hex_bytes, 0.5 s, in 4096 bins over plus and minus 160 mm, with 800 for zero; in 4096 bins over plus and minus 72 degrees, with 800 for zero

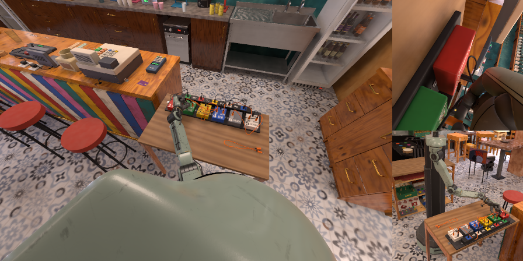R -68 699 721, 66 34 67, -71 -1 70, 0, tips 21 44 128, 25 67 131, 8 54 76, -13 51 68. Base. Head 38 57. Camera 772, 0 83 55, 100 0 0

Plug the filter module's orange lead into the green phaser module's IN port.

8C37F5848800800800FED800800800800800800800800800800800800800800800800800
